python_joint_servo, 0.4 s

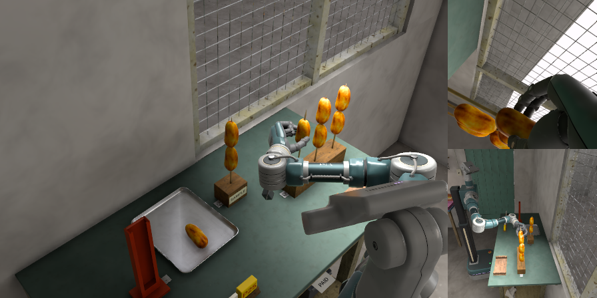R joints 36 74 -49 106 -7 -97 15, 465 -572 1067, -30 -94 -17, 95 -31 0, 29, tips 14 25 124, 23 69 125, 5 69 125, -10 43 56, -22 42 51. Torso joints 743. Base. Camera 20 372 1930, 45 -59 -67, -80 -60 0
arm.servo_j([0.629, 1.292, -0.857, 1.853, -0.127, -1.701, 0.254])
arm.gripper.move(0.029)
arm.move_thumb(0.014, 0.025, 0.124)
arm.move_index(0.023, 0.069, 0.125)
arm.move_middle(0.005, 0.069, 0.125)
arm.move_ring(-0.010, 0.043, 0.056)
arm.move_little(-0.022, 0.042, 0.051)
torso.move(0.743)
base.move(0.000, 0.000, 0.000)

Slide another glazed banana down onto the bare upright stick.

arm.servo_j([0.584, 1.237, -0.934, 1.780, -0.191, -1.681, 0.356])
arm.gripper.move(0.015)
arm.move_thumb(0.016, 0.035, 0.122)
arm.move_index(0.023, 0.063, 0.124)
arm.move_middle(0.006, 0.064, 0.123)
arm.move_ring(-0.010, 0.042, 0.056)
arm.move_little(-0.021, 0.042, 0.051)
